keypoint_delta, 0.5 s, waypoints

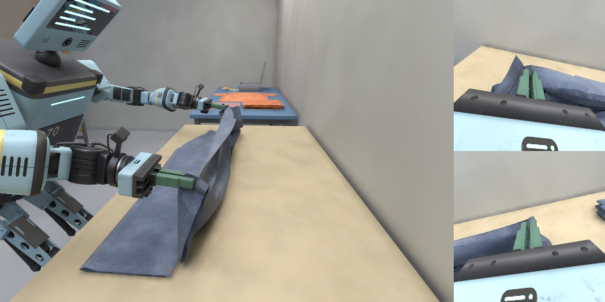R -79 235 471, 99 15 -7, -7 0 -100, 6. L -18 238 1302, 97 15 -17, -17 -1 -99, 4. Base. Camera 405, 0 34 94, 100 1 0

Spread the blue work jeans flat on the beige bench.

R459534503498505495499505504 L451529504502505510500505501 B501500500
